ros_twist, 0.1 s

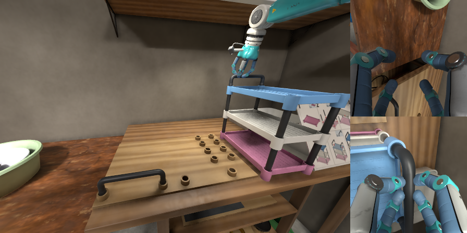R 616 -547 353, 36 -10 -93, 49 -83 28, 18, tips 0 -15 122, 17 0 123, 0 17 124, -16 0 123. L 439 331 195, 68 -6 -73, 58 65 49, 50, tips 0 32 123, 31 0 123, 0 -32 124, -32 0 123. Base. Head -21 20. Camera 164 -33 351, 88 -34 -34, -36 -93 0

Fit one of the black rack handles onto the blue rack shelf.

right_twist: {linear: {x: 0.000, y: 0.003, z: -0.004}, angular: {x: 0.00, y: 0.00, z: 0.00}}
right_gripper: {position: 0.003}
right_thumb: {thumb_x: 0.000, thumb_y: 0.028, thumb_z: -0.033}
right_index: {index_x: -0.031, index_y: 0.000, index_z: -0.035}
right_middle: {middle_x: 0.000, middle_y: -0.030, middle_z: -0.035}
right_ring: {ring_x: 0.025, ring_y: 0.000, ring_z: -0.040}
left_twist: {linear: {x: 0.000, y: 0.000, z: 0.000}, angular: {x: 0.00, y: 0.00, z: 0.00}}
left_gripper: {position: 0.050}
left_thumb: {thumb_x: 0.000, thumb_y: 0.000, thumb_z: 0.000}
left_index: {index_x: 0.000, index_y: 0.000, index_z: 0.000}
left_middle: {middle_x: 0.000, middle_y: 0.000, middle_z: 0.000}
left_ring: {ring_x: 0.000, ring_y: 0.000, ring_z: 0.000}
cmd_vel: {linear: {x: 0.000, y: 0.000}, angular: {z: 0.00}}
head: {pan: 0.00, tilt: 0.00}
